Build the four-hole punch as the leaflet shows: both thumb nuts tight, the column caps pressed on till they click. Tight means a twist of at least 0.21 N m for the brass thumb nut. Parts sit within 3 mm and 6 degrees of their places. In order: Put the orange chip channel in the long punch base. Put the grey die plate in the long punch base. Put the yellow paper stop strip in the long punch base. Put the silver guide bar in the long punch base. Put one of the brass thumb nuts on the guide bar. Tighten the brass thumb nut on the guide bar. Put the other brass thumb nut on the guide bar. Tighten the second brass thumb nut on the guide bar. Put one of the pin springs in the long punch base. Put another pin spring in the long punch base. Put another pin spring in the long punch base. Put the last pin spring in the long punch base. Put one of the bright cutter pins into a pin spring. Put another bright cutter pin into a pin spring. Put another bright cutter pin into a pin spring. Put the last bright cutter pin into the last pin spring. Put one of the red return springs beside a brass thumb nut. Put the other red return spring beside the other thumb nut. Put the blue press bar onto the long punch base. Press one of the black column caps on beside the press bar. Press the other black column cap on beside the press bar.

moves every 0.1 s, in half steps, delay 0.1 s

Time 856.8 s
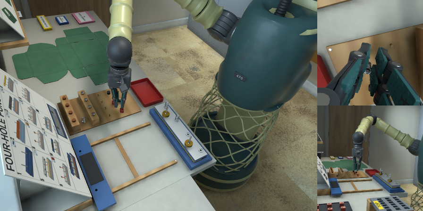C545 R482668423499600499400499499012e482568535

R598494451e518474436
R598494451e520474434
R596492452e524476433
R596492452e526478433
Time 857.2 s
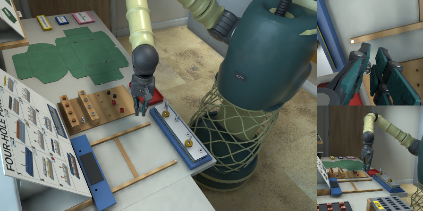C545 R503667412499600499400499499012e486561520

R596494453e529478430
R598492451e533476427
R596492452e535480428
R594494454e535482428
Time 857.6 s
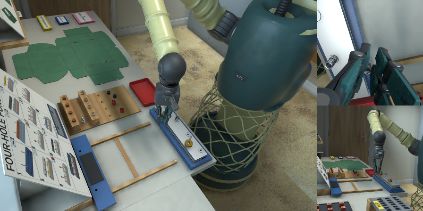C545 R524665401499600499400499499012e493556505

R590496455e535486430
R577504462e533492437
R559510470e526498451
R529508485
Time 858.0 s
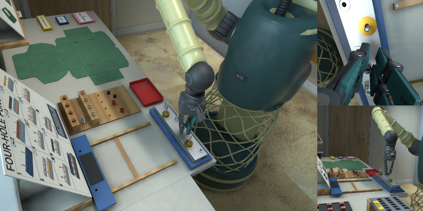C545 R544665392499600499400499499012e501552489

R509502496
hold
hold
R498508498
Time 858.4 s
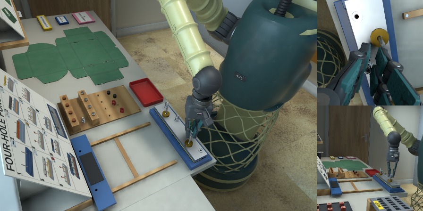C545 R548666390500600499400500499012e503552486

R498516498
R498516498
R500512500
hold
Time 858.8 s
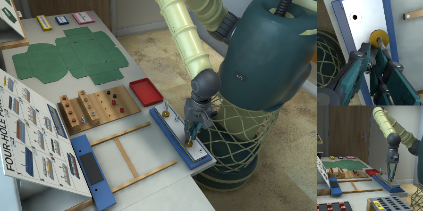C545 R547668389500600499400500499012e503553485

hold
hold
R500504500500500500514
R500504500500500500512
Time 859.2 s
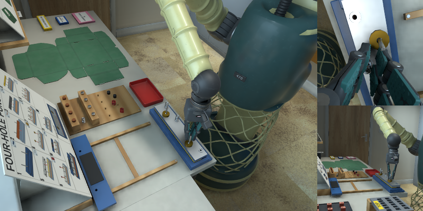C545 R547668390500600499400500499012e503553484

R500502500
hold
R500494500
R500482500
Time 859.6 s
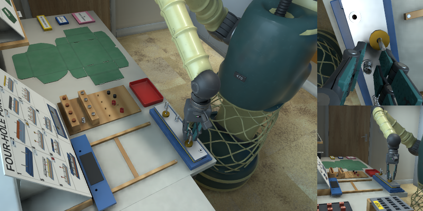C545 R547669390500600499400500499024e503553484

R488462503e493494522
R469440507502496500500e485494542
R443442511502492500500e477500552
R417468515500488500500
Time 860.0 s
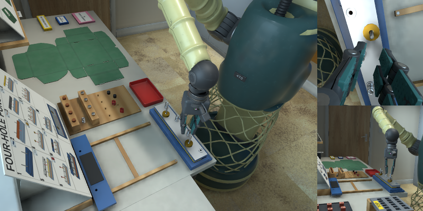C545 R542659391500600499400500497024e501552490

R401492516500486500500
R395506518500484500500e458534549
R397510517500484500500e459538544
R399514517500486500500e464536541
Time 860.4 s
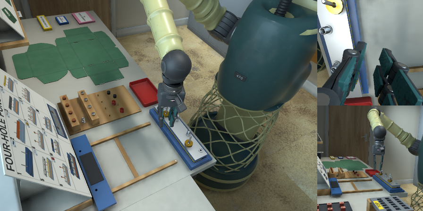C545 R521657394500600499401500486024e493557502

R399514517500486502500e468534538
R397512517500484502500e472534537
R397512517500484502500e473534535
R397512517500486502500e475534532
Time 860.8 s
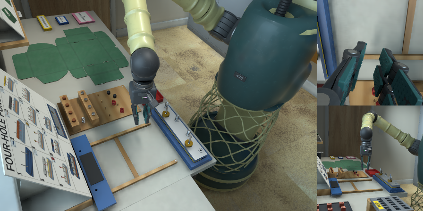C545 R498660398500600499403500475024e486565510

R399512517500486502500e478530528
R399512517500484502500e479532525
R397510517500484500500
R399512517500486500500
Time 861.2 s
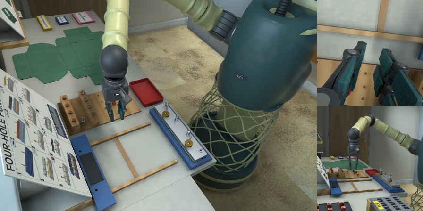C545 R475663403500600500407500464024e480573517

R399512517498486502500
R403512516498484502500e484532512
R413516516500486502500e485534507
R429522512500490502500
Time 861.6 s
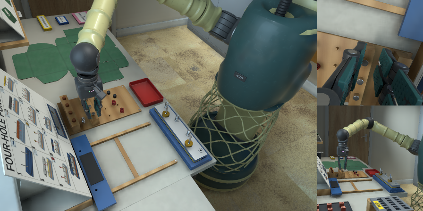C545 R453666407500600499412500453024e477579520

R456518506500494502500
R482506502
hold
hold
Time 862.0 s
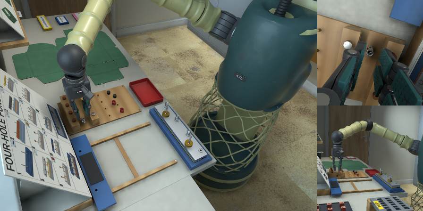C545 R445669408500600500413500450024e475583520

hold
R504512499500500500490
R506522501
R504518501
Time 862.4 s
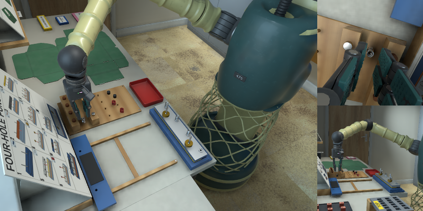C545 R445671408500600500413499450015e475583520

R502506500498500502500
R502498500
hold
hold
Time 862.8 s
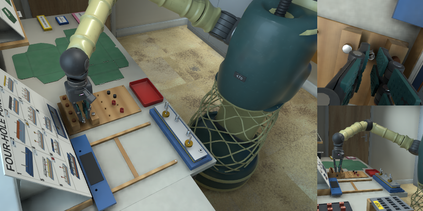C545 R446672408499600499413498450014e475584520

hold
R502506500
R502514500
R500516500
R500516500500498498500
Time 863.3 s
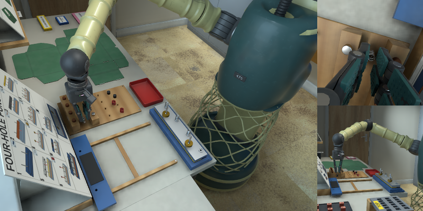C545 R446674408499600499413498450014e475584520

R500514500e493514497
R500514498e495512497
Re498506498
hold
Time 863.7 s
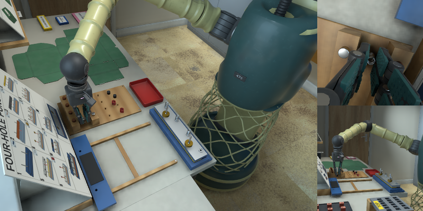C545 R445677408500600499414499449014e474586520

R502498502
hold
hold
hold
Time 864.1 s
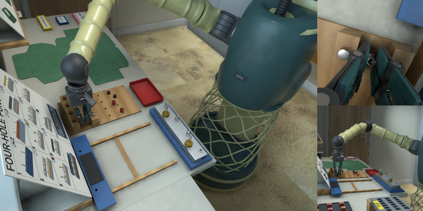C545 R446678408499600499414499449014e474587520

R500500500500500500486
hold
hold
hold
R502488500
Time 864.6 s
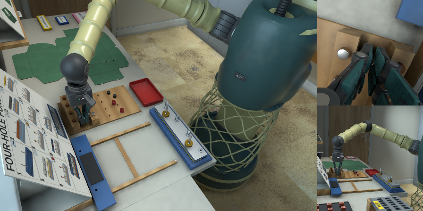C545 R446678408500600499414499449006e474587520

R502470500
R502452500
R502442498
R519446494e509478502
